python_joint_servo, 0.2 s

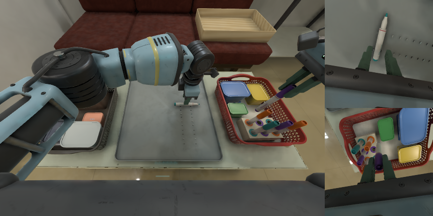R joints 136 71 -73 115 97 -105 -46, 515 -372 216, -1 -1 -100, 100 1 -1, 18. L joints 131 -7 -94 66 86 -83 -17, 595 -108 60, 0 -2 -100, -100 0 0, 30. Torso joints 28. Base. Head 0 60. Camera 310 0 468, 50 0 -87, 0 -100 0
right.servo_j([2.382, 1.245, -1.272, 2.012, 1.689, -1.840, -0.801])
right.gripper.move(0.018)
left.servo_j([2.293, -0.126, -1.642, 1.145, 1.497, -1.452, -0.295])
left.gripper.move(0.030)
torso.move(0.028)
base.move(0.000, 0.000, 0.000)
head.move(0.001, 1.047)

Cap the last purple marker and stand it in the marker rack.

right.servo_j([2.335, 1.347, -1.272, 2.048, 1.663, -1.800, -0.874])
right.gripper.move(0.000)
left.servo_j([2.291, -0.148, -1.650, 1.109, 1.496, -1.463, -0.304])
head.move(-0.001, 1.047)
